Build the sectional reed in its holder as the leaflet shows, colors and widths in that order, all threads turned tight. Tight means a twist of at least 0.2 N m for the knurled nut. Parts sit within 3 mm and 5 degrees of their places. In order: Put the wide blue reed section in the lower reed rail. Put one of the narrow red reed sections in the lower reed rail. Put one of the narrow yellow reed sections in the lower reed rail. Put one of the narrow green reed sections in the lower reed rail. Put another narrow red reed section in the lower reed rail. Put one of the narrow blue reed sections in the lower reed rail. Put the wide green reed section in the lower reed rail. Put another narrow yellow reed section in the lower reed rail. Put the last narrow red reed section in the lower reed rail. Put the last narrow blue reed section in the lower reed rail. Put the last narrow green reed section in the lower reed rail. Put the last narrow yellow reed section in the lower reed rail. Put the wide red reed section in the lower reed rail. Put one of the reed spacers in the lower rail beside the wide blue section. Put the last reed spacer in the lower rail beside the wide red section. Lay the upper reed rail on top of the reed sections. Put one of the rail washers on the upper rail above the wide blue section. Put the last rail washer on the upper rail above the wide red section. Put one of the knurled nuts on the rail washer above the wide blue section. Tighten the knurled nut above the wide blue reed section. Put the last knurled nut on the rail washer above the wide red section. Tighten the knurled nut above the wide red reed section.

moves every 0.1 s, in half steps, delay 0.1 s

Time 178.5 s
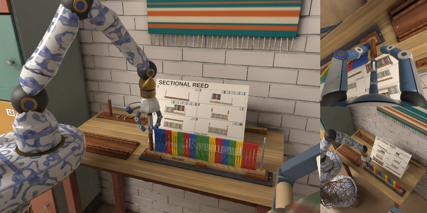C524 R485632502500600503488497599038t500473647i523513646m477514647e437510475

R445466543500516500500
R427492557500522500500
R420504565498524501500
R420504569498524501500
R424506574501524502500
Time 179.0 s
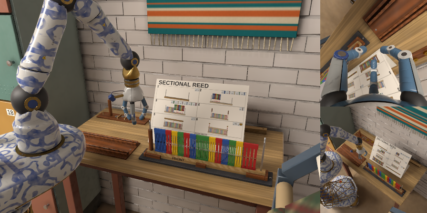C524 R467627517501600503507497600038t500473647i523513646m477514647e424505479

R431506580501526502500
R440506585500526500500
R446506590500526500500
R453504596501528502500
R459504598501528502500
